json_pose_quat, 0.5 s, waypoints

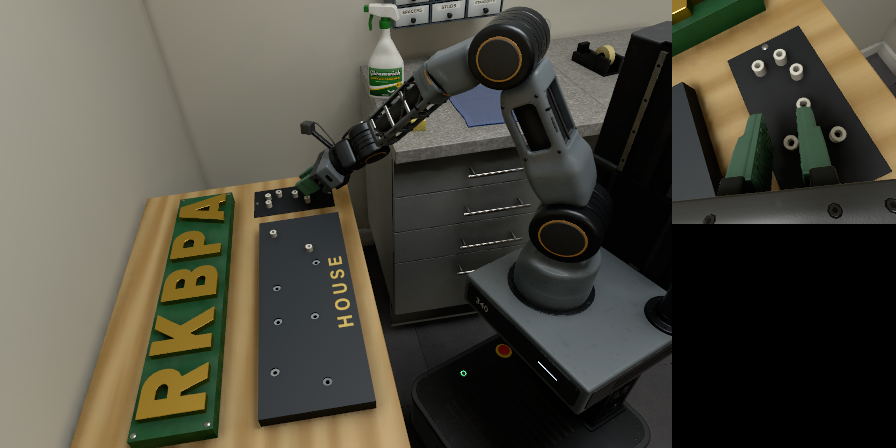R 375 -443 908, 63 -50 -60, -62 -78 0, 23. Base. Camera 654 380 1523, -29 -70 -65, -89 45 -9
{"arm": {"position": [0.375, -0.443, 0.908], "rotation": [0.147, 0.845, -0.294, 0.423], "gripper": 0.023}, "base": [0.000, 0.000, 0.000]}

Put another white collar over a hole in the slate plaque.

{"arm": {"position": [0.375, -0.446, 0.900], "rotation": [0.148, 0.844, -0.296, 0.422]}}
